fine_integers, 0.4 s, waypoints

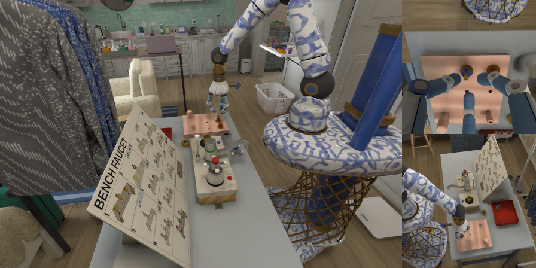R 414 -152 88, -1 0 -100, 37 93 0, 29, tips 0 -23 146, 20 11 146, -19 11 146. Base. Camera 446 729 536, 6 -83 -56, -100 -4 -4
41393,-15154,8807,-5897,-30772,-39,2883,0,-2258,14642,1971,1117,14620,-1897,1117,14614,0,0,0

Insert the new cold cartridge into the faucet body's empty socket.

41826,-15536,8304,-5901,-30775,-36,2901,0,-2221,14655,1932,1137,14621,-1894,1104,14626,17,-10,2
